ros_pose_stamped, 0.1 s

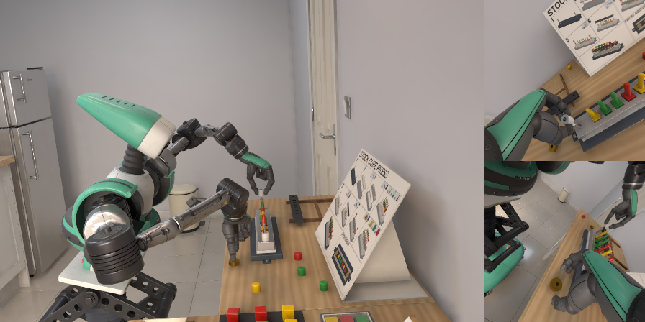R 393 -159 40, 0 0 -100, -1 100 0, 53, tips 15 12 125, 24 81 126, 7 81 125, -10 40 66, -22 39 59. L 482 147 120, 0 0 -100, -100 0 0, 11, tips 15 -34 124, 23 -62 125, 6 -58 125, -10 -42 56, -22 -42 51. Base. Camera 468 -1352 544, -3 98 -21, 100 1 -7
right_pose: {position: {x: 0.3935, y: -0.1586, z: 0.0402}, orientation: {x: -0.004, y: 1.000, z: -0.001, w: 0.000}}
right_gripper: {position: 0.0535}
right_thumb: {thumb_x: 0.0148, thumb_y: 0.0125, thumb_z: 0.1246}
right_index: {index_x: 0.0241, index_y: 0.0806, index_z: 0.1257}
right_middle: {middle_x: 0.0068, middle_y: 0.0814, middle_z: 0.1253}
right_ring: {ring_x: -0.0099, ring_y: 0.0399, ring_z: 0.0661}
right_little: {little_x: -0.0216, little_y: 0.0388, little_z: 0.0594}
left_pose: {position: {x: 0.4819, y: 0.1472, z: 0.1202}, orientation: {x: -0.709, y: 0.706, z: -0.001, w: 0.001}}
left_gripper: {position: 0.0113}
left_thumb: {thumb_x: 0.0154, thumb_y: -0.0336, thumb_z: 0.1240}
left_index: {index_x: 0.0233, index_y: -0.0616, index_z: 0.1251}
left_middle: {middle_x: 0.0058, middle_y: -0.0581, middle_z: 0.1254}
left_ring: {ring_x: -0.0105, ring_y: -0.0421, ring_z: 0.0562}
left_little: {little_x: -0.0219, little_y: -0.0416, little_z: 0.0511}
base: {forward: 0.0000, left: 0.0000, turn_left: 0.000}

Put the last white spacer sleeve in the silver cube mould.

right_pose: {position: {x: 0.3935, y: -0.1585, z: 0.0402}, orientation: {x: -0.004, y: 1.000, z: -0.001, w: 0.000}}
right_gripper: {position: 0.0537}
right_thumb: {thumb_x: 0.0154, thumb_y: 0.0119, thumb_z: 0.1246}
right_index: {index_x: 0.0241, index_y: 0.0807, index_z: 0.1257}
right_middle: {middle_x: 0.0068, middle_y: 0.0814, middle_z: 0.1252}
right_ring: {ring_x: -0.0099, ring_y: 0.0398, ring_z: 0.0662}
right_little: {little_x: -0.0213, little_y: 0.0388, little_z: 0.0595}
left_pose: {position: {x: 0.4812, y: 0.1484, z: 0.1183}, orientation: {x: -0.709, y: 0.706, z: 0.002, w: 0.007}}
left_gripper: {position: 0.0000}
left_thumb: {thumb_x: 0.0156, thumb_y: -0.0432, thumb_z: 0.1210}
left_index: {index_x: 0.0225, index_y: -0.0568, index_z: 0.1237}
left_middle: {middle_x: 0.0055, middle_y: -0.0525, middle_z: 0.1223}
left_ring: {ring_x: -0.0107, ring_y: -0.0423, ring_z: 0.0558}
left_little: {little_x: -0.0214, little_y: -0.0413, little_z: 0.0516}
